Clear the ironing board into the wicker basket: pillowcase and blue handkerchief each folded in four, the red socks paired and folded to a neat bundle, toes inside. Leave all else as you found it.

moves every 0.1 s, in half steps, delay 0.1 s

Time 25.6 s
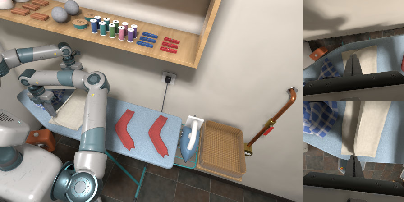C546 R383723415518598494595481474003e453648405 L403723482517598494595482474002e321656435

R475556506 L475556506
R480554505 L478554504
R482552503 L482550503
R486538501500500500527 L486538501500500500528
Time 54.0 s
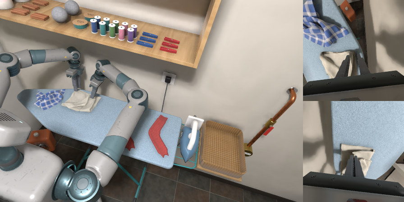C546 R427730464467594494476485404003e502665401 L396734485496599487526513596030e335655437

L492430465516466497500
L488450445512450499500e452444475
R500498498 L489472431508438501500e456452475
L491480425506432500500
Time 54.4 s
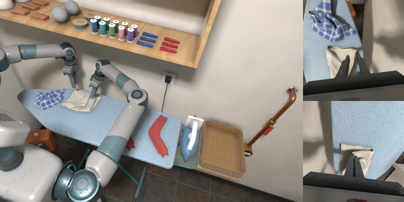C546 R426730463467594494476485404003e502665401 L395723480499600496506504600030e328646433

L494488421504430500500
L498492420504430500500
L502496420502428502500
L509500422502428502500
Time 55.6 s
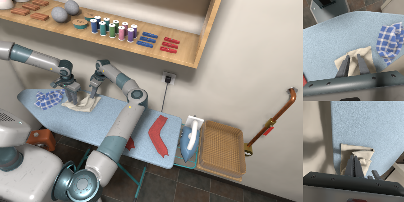C546 R426730463467594494476485404003e502665401 L403726443496600501409496541030e328625424

L512506471500474500500
L507502484500488500500
hold
hold
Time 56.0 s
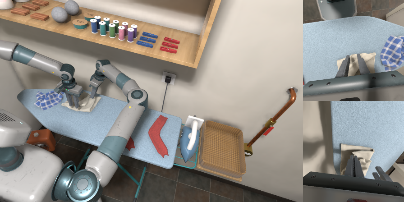C546 R426730463467594494476485404003e502665401 L405727438496600501404496527030e332623423

hold
L502516500e512508507
L504534500
L504552500
L506556500e514546529
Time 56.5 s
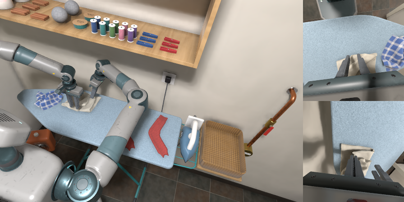C546 R426729463467594494476485404003e502665401 L405730439496600501404496527030e333623423

L504554500e504556532
L502546500e502552528
L500538498
L500532498
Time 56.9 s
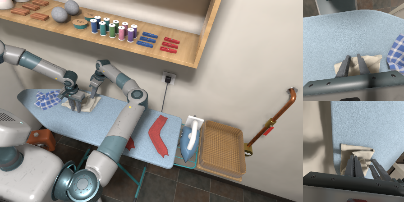C546 R426730463467594494476485404003e502665401 L406739439496600501404496527030e335630428

L502520498
L500510498
L496508500
L492508501500500500490
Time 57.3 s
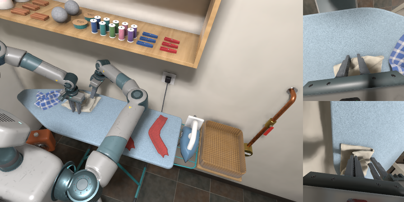C546 R426729463467594494476485404003e502664401 L406742439496600501404496527029e335633429

L488508501
L484508503500500502490
L482508503
L484508503498500500495
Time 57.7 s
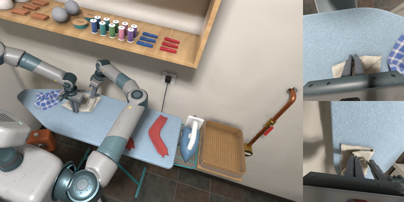C546 R427730463467594494476485404003e502665401 L405742439496600501404496527009e333633429

hold
hold
L492508499500500502500
hold
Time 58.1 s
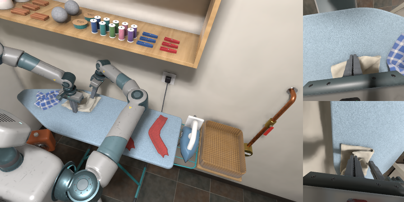C546 R427730463467594494476485404003e502665401 L404742440497600501404497527002e332633429

hold
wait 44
L492506499
L492496497
L490484497498498500500
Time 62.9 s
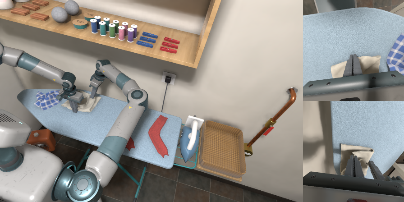C546 R427729463467594494476485404003e502665401 L404742440497600501404496527002e332633429

L492466495498498498500
L494450494498500494500
L497446492498500494500
L497454492
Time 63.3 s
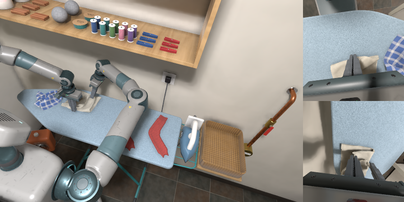C546 R426730464467594494476485404003e502665401 L402738440498600500404498526002e328631427

L496472496
hold
L500494498
hold
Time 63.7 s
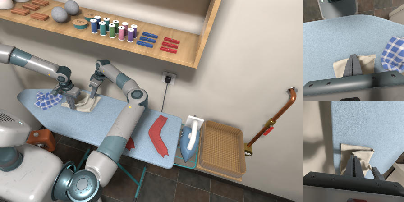C546 R426729463467594494476485404003e502665401 L402732439499600500404500527002e325629426

hold
hold
R502498498 L497488508500512498500
R502500500 L495474518500524498500
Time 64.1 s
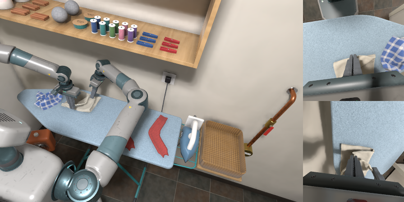C546 R426730463467594494476485404003e502665401 L402732439499600500404500527002e325629425

R504500502 L490454533500542500500
R504502504 L487442545500554500500
R504502504 L484440551500562500500e480508499
R506504506498500500500 L484448555498566498500e482514503
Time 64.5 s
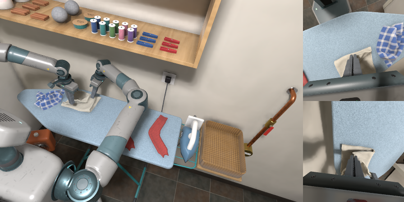C546 R427730464467594494476485404003e502665401 L400725445500600500413500549002e322630425

R506506506498500498500 L484462555498568498500
R508508507 L484476555496568496500
R508510507500500496500 L484492557496568496500
R510510507500500496500 L484502557494568496500
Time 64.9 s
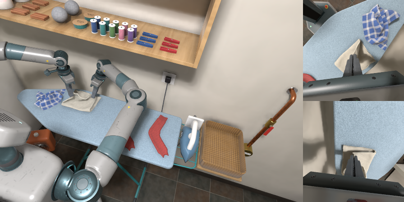C546 R428731466468594493476485404003e501666402 L397719454501600498438503578002e318633426

R510510507498500494500 L484510557494568494500
R510512507 L484514557494568494500
R508514507498500494500 L482524559494568494500
R508514507499500492500 L482532561493568491500e518554525
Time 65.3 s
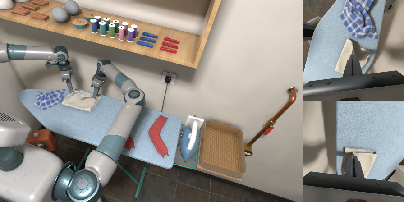C546 R429733467470595492476485404003e499666402 L394720465503600493473508596002e317641429

R508516507497500490500 L482544561493564491500
R507516509497500490500 L484552559493560491500
R508516507497498490500 L486558553492550493500
R506514506499498492500 L489558543492542493500
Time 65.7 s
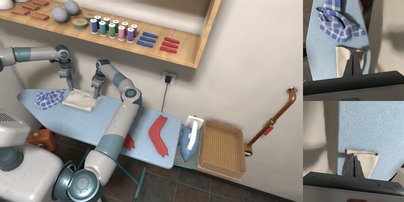C546 R430736469476596491475484404003e495667404 L391728475504599486509513599002e319650433

R506512504498500494500 L494554534494530496500
R506508502500500496500 L496546522498520498500
R504504498500500496500 L499530512
R504500498500500498500
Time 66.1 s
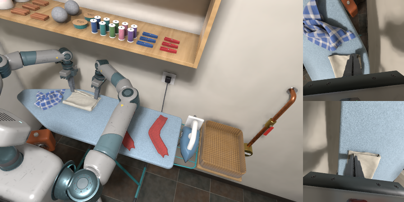C546 R431739470479597490475485404003e492668405 L390737481504598482526516595002e323659436

hold
hold
hold
hold
R500500496500500500527 L502498498500500500528
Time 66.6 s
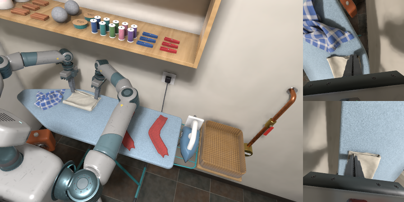C546 R431739470480597490475485404003e491668405 L390738481504598483527516595002e324660436

hold
hold
hold
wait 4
R505494510 L505494510
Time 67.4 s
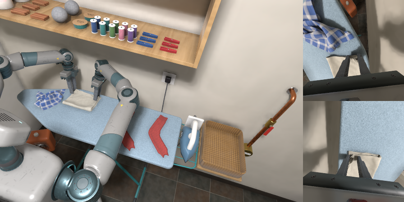C546 R431739470480597490475485404030e491668405 L390738481504598482527516595030e324660436

R508486525 L510488523
R512472533504500498500 L514474531502500498500
R510454531506500496504 L514456529506500494504
R505434510512500495500e496456494 L509436511513500493500
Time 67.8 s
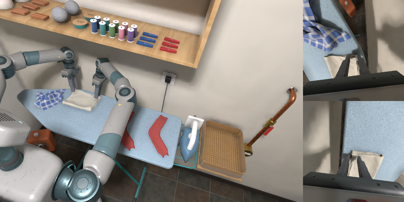C546 R432737474480598490475485404032e488668406 L391736485505598483527515595030e327660437

R495422486517502493500e519436483 L503422486517498489500
R486432447519502493500 L492434447517498489500
R478456414517502493500 L484456415515498491500e408462465
R472480392512500495500 L478482392513500493500e402472463
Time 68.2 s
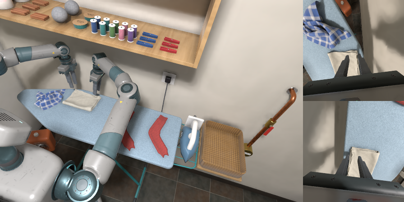C546 R431725472484599499474495404034e491658404 L391725483510599492527505596034e321654434

R468494383510500497500 L476494382511500493500e406480461
R468500383508500497500 L476500382508500495500e414486462
R470502390508500497500 L478500388506500494500
R476500410506500498500 L482500409504500496500
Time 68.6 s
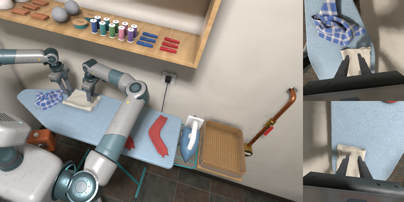C546 R426724453487599506473503404034e502649397 L387724464514599499527497596034e304649427

R483500433504500500500 L487500431502500496500
R491500461502500500500 L493500459
R497500480
hold
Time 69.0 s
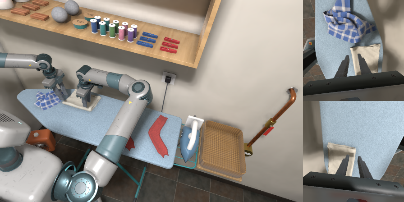C546 R423725443488599510473506404034e505646395 L385724453516599501527495596034e295649423

hold
hold
R500512498500500500503 L500512498500500500503
R502528500 L502528500
